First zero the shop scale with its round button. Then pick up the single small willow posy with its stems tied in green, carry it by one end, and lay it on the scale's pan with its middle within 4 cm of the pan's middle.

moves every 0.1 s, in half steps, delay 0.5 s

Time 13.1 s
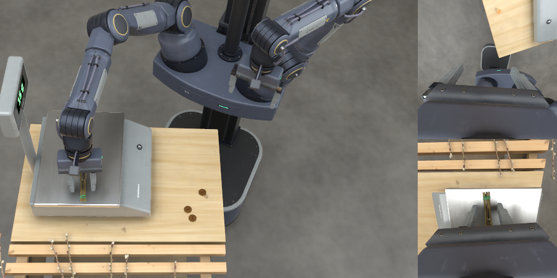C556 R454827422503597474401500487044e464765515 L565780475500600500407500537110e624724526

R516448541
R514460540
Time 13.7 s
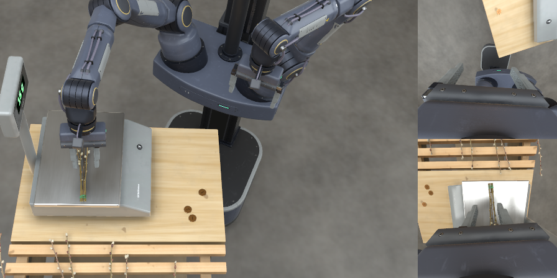C556 R457807430503597474401500487044e464755522 L565780475500600500407500537110e624724526

hold
hold
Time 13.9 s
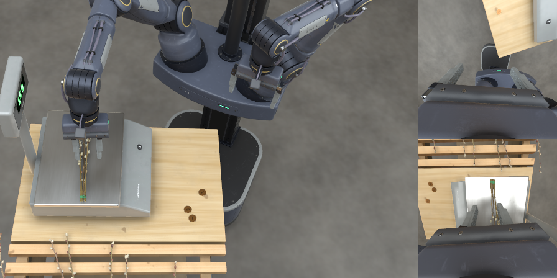C556 R458803434503597474401500487044e464751526 L565780475500600500407500537110e624724526

hold
hold
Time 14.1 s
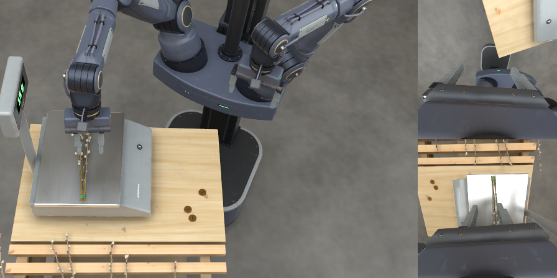C556 R459802436503597474401500487044e464748529 L565780475500600500407500537110e624724526

hold
hold
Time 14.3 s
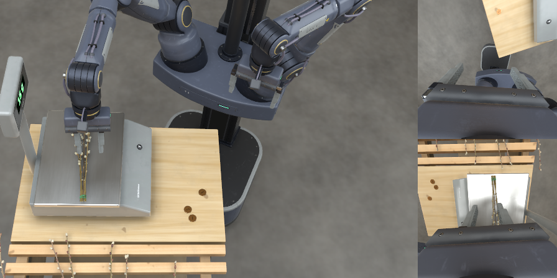C556 R459801436503597474401500487044e464748530 L565780475500600500407500537110e624724526

hold
hold
